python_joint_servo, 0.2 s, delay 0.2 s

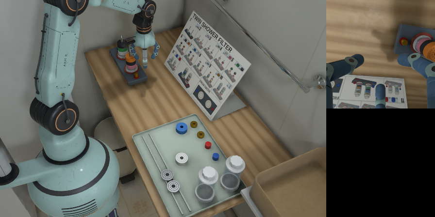R joints 58 17 105 9 54 -47, 245 -385 1035, 1 0 -100, 97 -26 0, 60, tips 0 -38 147, 33 19 147, -33 19 146. Torso joints 278. Base. Camera -811 -107 1950, 63 -22 -75, -32 -95 1
arm.servo_j([1.006, 0.291, 1.838, 0.149, 0.945, -0.828])
arm.gripper.move(0.060)
arm.move_thumb(0.000, -0.038, 0.147)
arm.move_index(0.033, 0.019, 0.147)
arm.move_middle(-0.033, 0.019, 0.146)
torso.move(0.278)
base.move(0.000, 0.000, 0.000)

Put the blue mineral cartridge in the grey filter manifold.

arm.servo_j([1.203, 0.307, 1.971, 0.171, 0.817, -1.188])
arm.move_thumb(0.000, -0.039, 0.146)
arm.move_middle(-0.034, 0.019, 0.146)
